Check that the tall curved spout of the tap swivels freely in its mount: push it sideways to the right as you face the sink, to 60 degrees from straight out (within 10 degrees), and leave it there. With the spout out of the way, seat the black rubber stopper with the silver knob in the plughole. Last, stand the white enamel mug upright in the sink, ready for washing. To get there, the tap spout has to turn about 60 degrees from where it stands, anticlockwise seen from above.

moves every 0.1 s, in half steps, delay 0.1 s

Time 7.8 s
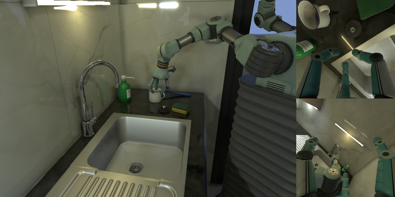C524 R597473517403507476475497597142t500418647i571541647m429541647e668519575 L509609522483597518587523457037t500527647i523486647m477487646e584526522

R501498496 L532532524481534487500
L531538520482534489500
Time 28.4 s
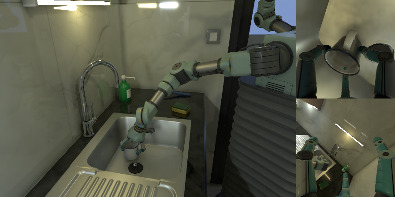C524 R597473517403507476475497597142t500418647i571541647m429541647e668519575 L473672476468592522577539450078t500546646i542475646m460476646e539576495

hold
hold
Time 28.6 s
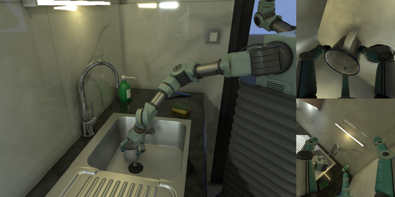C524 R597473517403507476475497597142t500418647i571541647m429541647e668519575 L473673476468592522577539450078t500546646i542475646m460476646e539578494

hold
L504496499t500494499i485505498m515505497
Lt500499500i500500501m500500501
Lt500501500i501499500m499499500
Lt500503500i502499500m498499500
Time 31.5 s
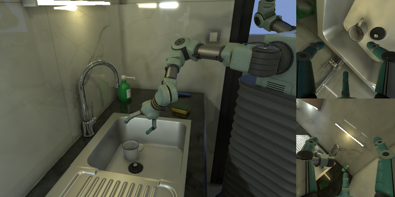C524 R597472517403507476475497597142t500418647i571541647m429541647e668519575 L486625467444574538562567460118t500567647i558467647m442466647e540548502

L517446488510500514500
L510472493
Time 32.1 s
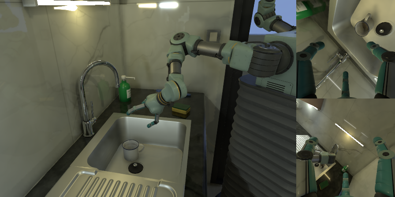C524 R597473517403507476475497597142t500418647i571541647m429541647e668519575 L488616465439567542556574464118t500567647i558467647m442466647e538542500

hold
hold
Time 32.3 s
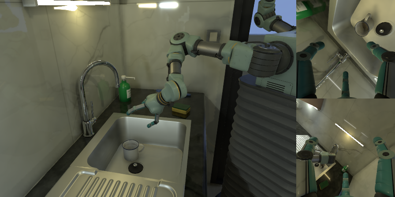C524 R597473517403507476475497597142t500418647i571541647m429541647e668519575 L488616465439567542556574464118t500567647i558467647m442466647e538542500

hold
hold
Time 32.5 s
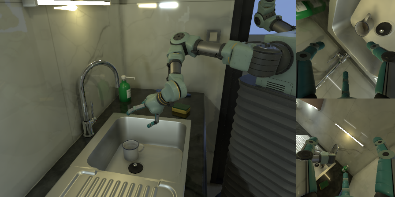C524 R597473517403507476475497597142t500418647i571541647m429541647e668519575 L488616465439567542556574464118t500567647i558467647m442466647e537542500

hold
hold
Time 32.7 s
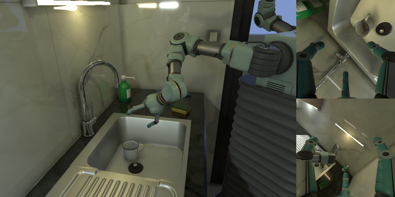C524 R597473517403507476475497597142t500418647i571541647m429541647e668519575 L488616465439567542557574464118t500567647i558467647m442466647e537542500

done
